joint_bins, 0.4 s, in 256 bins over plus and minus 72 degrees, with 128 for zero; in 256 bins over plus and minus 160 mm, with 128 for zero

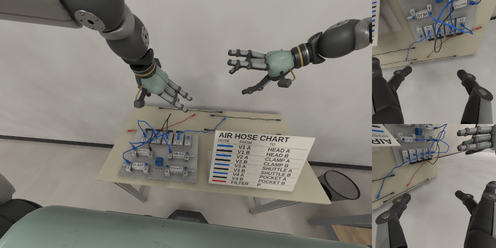R joints 118 62 -98 106 -48 37 67, 558 -147 1315, 20 76 -62, -11 64 76, 94, tips 0 -59 145, 23 102 130, 0 52 147, -23 102 129. L joints 143 36 -111 126 -70 17 74, 492 133 1270, 41 -5 -91, 26 96 6, 96, tips 0 59 145, 23 -103 129, 0 -54 146, -23 -102 130. Torso joints 830. Base. Head 6 49. Camera 131 7 1553, 65 7 -76, 10 -99 0

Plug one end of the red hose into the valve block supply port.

125 128 132 128 125 127 167 134 128 136 129 128 128 128 128 118 128 128 128 128 128 139 111 107 124 140 56 138 128 121 128 128 128 128 128 140 119 128 128 128 129 128 128 128 128 128
